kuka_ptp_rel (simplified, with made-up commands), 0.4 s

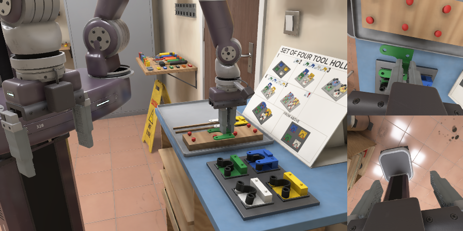R joints -7 -5 23 127 0 35 7, 312 -159 230, 0 0 -100, 0 -100 0, 94. L joints 27 21 38 102 -2 19 115, 356 341 89, -1 1 -100, 65 76 0, 13. Torso joints 784. Base. Camera 706 -377 444, -56 74 -37, 81 59 -4

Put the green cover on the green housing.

R: PTP_REL {A1 -0.06, A2 -0.03, A3 0.00, A4 0.02, A5 -0.02, A6 0.01, A7 0.08}
L: PTP_REL {A1 -11.10, A2 6.02, A3 -2.51, A4 -7.29, A5 0.02, A6 3.82, A7 11.08}
L: GRIP(0.0)
